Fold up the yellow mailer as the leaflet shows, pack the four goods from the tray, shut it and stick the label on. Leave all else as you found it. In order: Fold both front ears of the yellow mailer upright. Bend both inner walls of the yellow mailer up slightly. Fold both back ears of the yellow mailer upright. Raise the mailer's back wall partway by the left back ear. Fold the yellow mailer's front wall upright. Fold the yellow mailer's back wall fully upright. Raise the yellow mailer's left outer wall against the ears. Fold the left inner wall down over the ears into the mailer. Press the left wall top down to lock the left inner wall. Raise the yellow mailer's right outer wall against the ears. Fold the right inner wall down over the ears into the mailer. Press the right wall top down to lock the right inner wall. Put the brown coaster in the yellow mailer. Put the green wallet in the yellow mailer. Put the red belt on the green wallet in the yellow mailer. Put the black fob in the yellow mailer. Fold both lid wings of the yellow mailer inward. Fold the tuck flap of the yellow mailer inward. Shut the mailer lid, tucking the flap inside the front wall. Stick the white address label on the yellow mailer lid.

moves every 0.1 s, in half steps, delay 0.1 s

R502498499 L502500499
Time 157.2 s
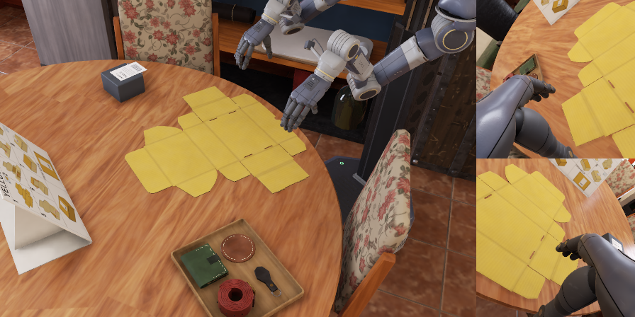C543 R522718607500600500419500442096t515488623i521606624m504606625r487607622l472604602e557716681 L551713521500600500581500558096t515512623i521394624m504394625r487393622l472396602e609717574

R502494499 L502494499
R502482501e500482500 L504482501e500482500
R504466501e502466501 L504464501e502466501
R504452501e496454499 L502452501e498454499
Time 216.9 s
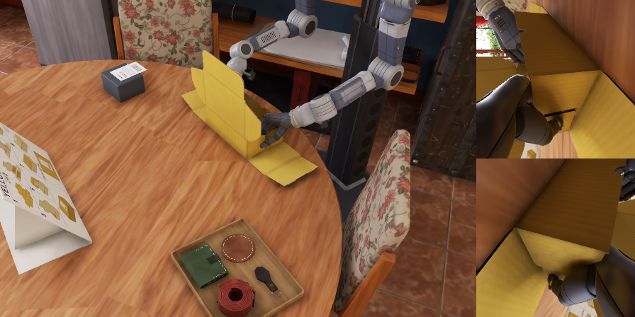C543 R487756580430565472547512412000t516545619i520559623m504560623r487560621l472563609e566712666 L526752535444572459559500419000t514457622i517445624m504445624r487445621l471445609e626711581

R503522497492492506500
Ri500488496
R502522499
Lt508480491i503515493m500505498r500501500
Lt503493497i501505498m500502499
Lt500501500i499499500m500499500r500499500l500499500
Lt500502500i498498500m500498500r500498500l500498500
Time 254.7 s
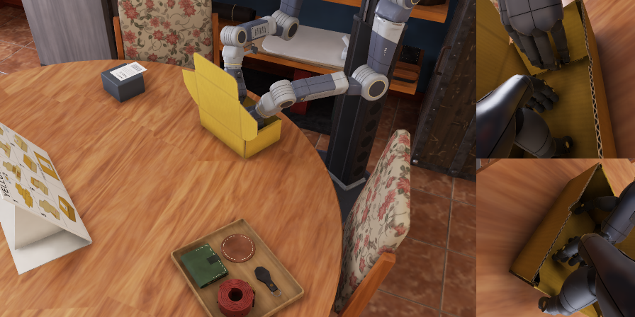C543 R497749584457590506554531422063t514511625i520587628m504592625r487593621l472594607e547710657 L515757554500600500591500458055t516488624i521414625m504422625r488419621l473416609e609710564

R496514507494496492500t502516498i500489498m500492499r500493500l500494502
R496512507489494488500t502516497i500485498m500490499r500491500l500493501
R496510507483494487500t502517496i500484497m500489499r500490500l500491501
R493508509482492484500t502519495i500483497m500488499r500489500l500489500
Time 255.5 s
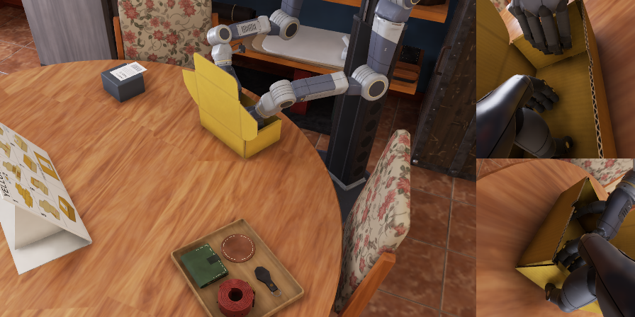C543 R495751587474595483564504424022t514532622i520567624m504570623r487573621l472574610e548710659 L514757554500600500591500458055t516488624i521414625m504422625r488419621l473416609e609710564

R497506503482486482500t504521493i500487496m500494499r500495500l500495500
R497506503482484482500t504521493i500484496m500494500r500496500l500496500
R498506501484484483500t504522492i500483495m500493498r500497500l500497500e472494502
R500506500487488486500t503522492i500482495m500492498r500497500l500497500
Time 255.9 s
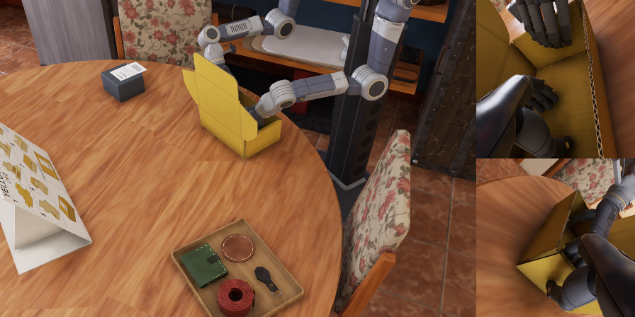C543 R494751588487594470571487431016t515535621i520567625m504566624r487566621l472568610e544709658 L514757554500600500591500458055t516488624i521414625m504422625r488419621l473416609e609710564

R500506500490492491500t503523491i500482494m500492497
R503506497499494498500r500498500
R505506495507498506500t503520492i500485495
R506506493518502518500m500495498
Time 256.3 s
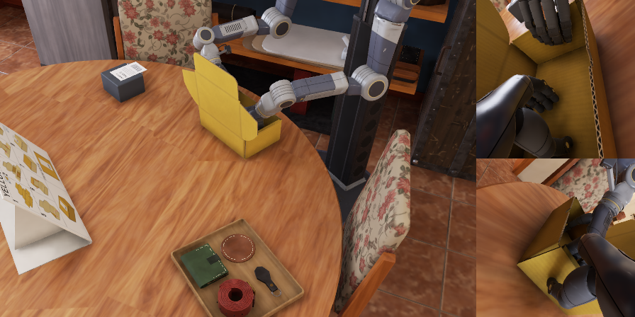C543 R494751588491594466573484434007t515539621i520562624m504562623r488564621l472566610e540709658 L514757554500600500591500458055t516488624i521414625m504422625r488419621l473416609e609711564

R507508491526504526500t503520492i500486496m500493498r500497500l501497500
R507508491524504524500l500496500
R504508493518502518500t502521491m501494498r500497500
R502508494510500509500t502523490i500487495m501494498r500497500l500497500
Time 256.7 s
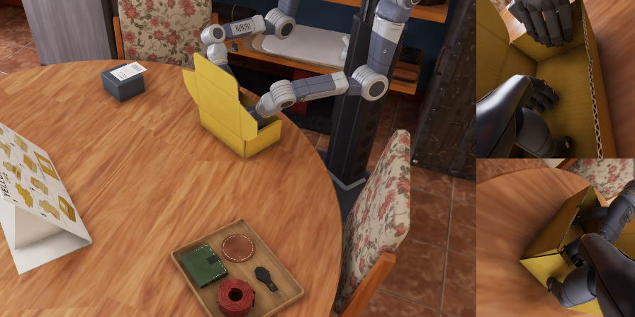C543 R494751588474595482572507431004t515540621i521559624m504558622r488561621l472563610e544709659 L515757554500600500591500458055t516487624i521414625m504422625r488419621l473416609e609711564

hold
Rm500494498l500498500
hold
Lt500490499i500506500r500501500l500501500
Rm500493497 L508524502501502498500t500485499i500509500m500502500
L505512504500504500500t500482498i500511500m500503500r500503500l500503500
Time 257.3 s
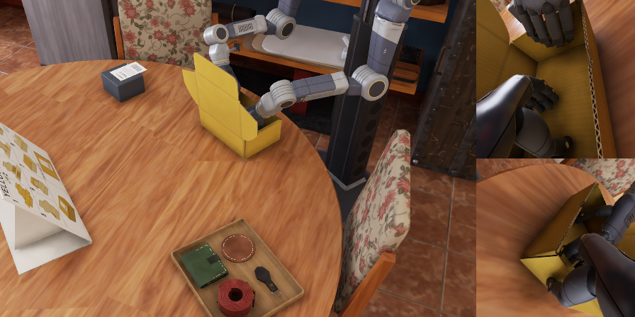C543 R494751588471594485571511431003t516540622i522559624m504558622r488558621l472560610e544710659 L515757554500600500591500458055t516487624i521414625m504422625r488419621l473417609e609711564

L501490504500506506500t501472495i500516499m500505499
L496466505502506513500t503469491i500519497m500508498r500504500l500504500
L490442505503506518500t499511502i500501500m499500501r500503500
L486438513503508520500t498518505i500498502m499500502r500505500l500505500
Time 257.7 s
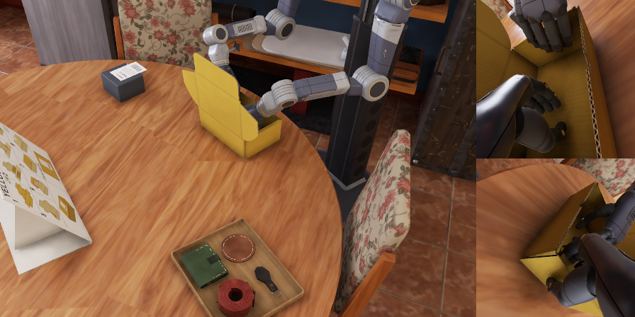C543 R493751588471595485571511431003t516540622i522559624m504558622r488558621l472560610e544710659 L514754555495600501589505455018t517461620i521430624m505427624r488422622l473420609e611711565

Ri499488496m500492496 L478444519505510520500i500495502
L471450523506510523500t500504501i500502500m500503500l500502500
L463454527505510524500t501496499m500501499r500503500l500503500
L461458528505510524500t500497500i500503500m500503500l500502500
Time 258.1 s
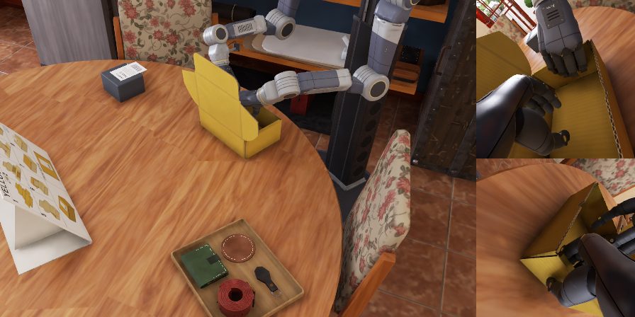C543 R493751588471595485571511431003t516540622i522559624m504557622r488558621l472560610e544710659 L509742559480598505584520450036t515478624i521428626m504427625r488426622l473424609e611711565

L460460532504508522500t500495499i500502500m500501500r500504500l500505500
Rt501523490m501491495 L457464535505508520500t501487497i500506498m500504499r500504500l500504500
L450472544504506516500t500501500i500501500m500501500
L446482549502504509500t501494499i500504500m500502500r500502500l500502500
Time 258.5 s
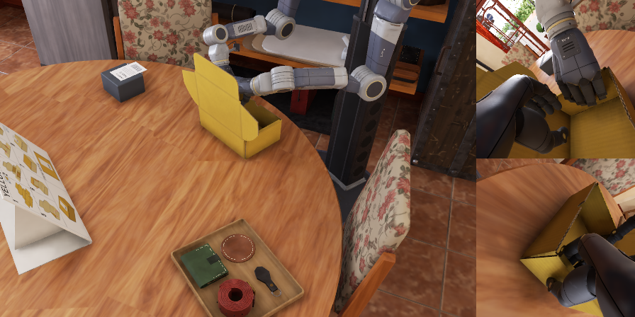C543 R493751588471595485571511431003t516540622i521559624m504557622r488558621l472560610e544710659 L499733566465593510576535445025t515471623i521432625m504430625r488431622l473429609e607710563

L454490543501502504500t499505502i500499501
L468496530t500498500i500501500
L485498516t501489497i500505498m500504499
Lt500499500i500501500m501500500
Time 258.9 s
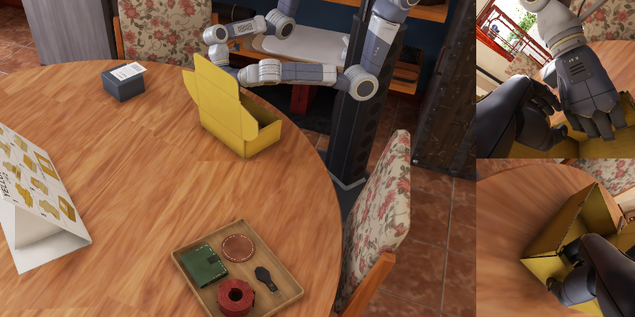C543 R493751588471595485571511431003t516540622i521559624m504557622r488558621l472560610e544710659 L489730575461591512574538444023t515470624i521433625m504432625r488432622l473431609e601709561

Lt499505502i500499501m500501501
Ri499489496m501490494
Lt500506501
Lt500502500
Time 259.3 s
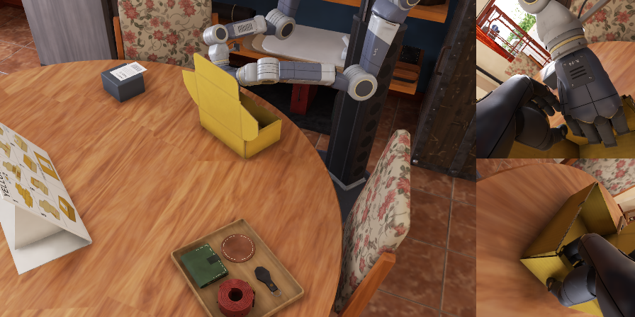C543 R493751588471595485571511431003t516540622i521559624m504557622r488558621l472560610e544710659 L488730576461591512574539444022t515471625i521434625m504433626r488432621l473431609e601708561

L501500498
L501500496
hold
hold
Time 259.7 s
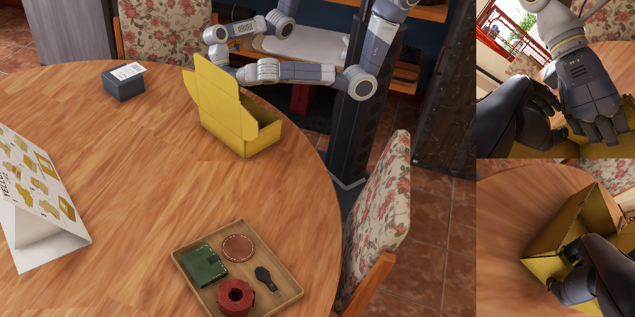C543 R493751588471595485571511431003t516540622i521559624m505557622r488558621l472560610e544710659 L488730575461591512574539444024t515473625i521433626m504433626r488432621l473431609e601708561

hold
Lt503499500i500497500m500499500
Rt500522490 Lt525488498i501478501m500488503r499496501l499500500
Lt546469486i503449492m500460503r498480503l497492500
Lt548451470i504439480m500431489r497451496l492473495
Lt533438455i504448472m501434479r496439484l490459486
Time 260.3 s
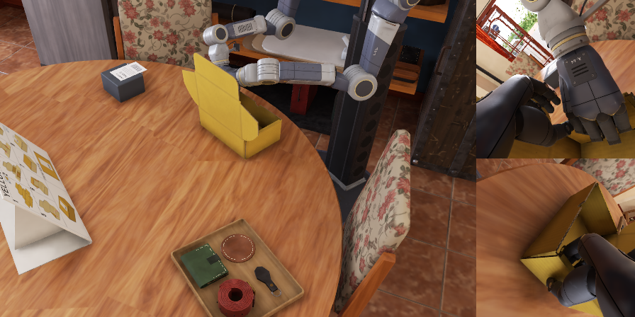C543 R493751588471594485572511431003t515540622i521559624m505557622r488558621l474559609e544710659 L488730574460591511574539445036t531466625i522410626m504419629r487426623l472429609e600708561

Rt504526487i499486494m499497500 L509504521t511445454i503471478r497451479l491458478
Lt501464465m501484488r499474484l495475484
Rt504527487i499485494m500495499r500498500l500499500 Lt504488482i500501501m500493493r500490492l497492493
Lt499505502i494521518m499514509r500501500l498499499
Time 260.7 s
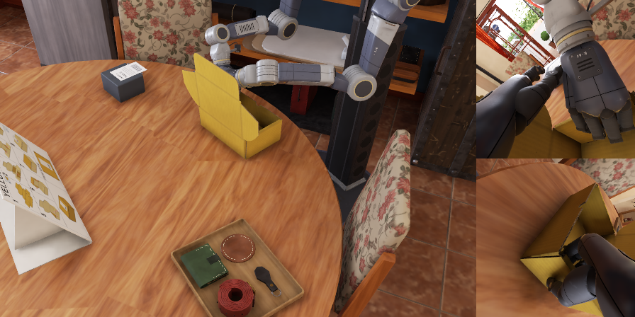C543 R494751588469593482571510431003t515540622i520559624m504559623r488558621l472560610e546710660 L488730575461591512574539444029t559400579i526359599m504353609r483363605l461382591e600708561

Lt495520512i490554529m499565517r501541517l501516510
Rt504526487i500484494m500493498r501496498 Lt485533513i492578523m501598488r505585501l511556510
Lt475543504i497570508m502583460r507589466l517576484
Lt472540496i500541498m503541456r505555449l513559460
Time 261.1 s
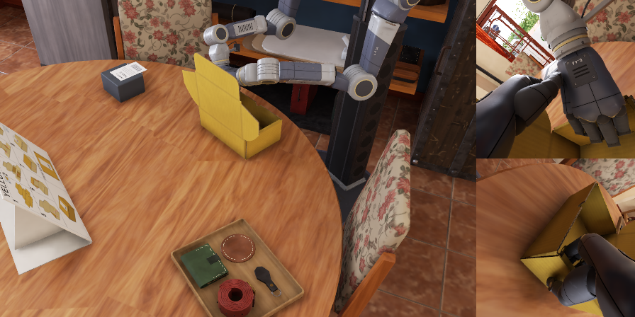C543 R494751588471594484571510431003t515540622i520559624m505559623r488557622l472559610e545710659 L488730575461591512574539445000t550414585i517407627m503416623r485404620l464402602e600708561

Lt477530494m501509478r502517462l510525463
Rr500498499 Lt485517495i500504499m501502493
Lt494506498i500504499m500500494r500501495l501500494
Rt502522490i500487495m500494498 L493504502t500501500i500504499m500501498l500499496
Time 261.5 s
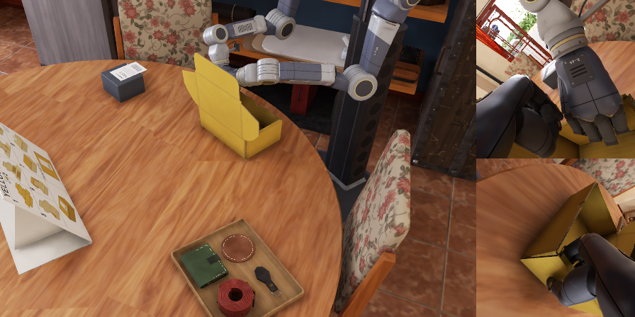C543 R494751588471595485572511431003t515540622i520559624m504558623r488557621l472559610e544710659 L488730576461591512574539444000t521455580i517448625m506456580r490460569l478462564e600708561

Rt502520492i500488496m500495498r500499500 L476512505499498502500m500501498
Rt502518492i500489496 L471522506m500500498
Rt501517493i500490497m500496498 L482526503500498500500
R502510501502500501500t501516494i500491497m500496499 L498528499
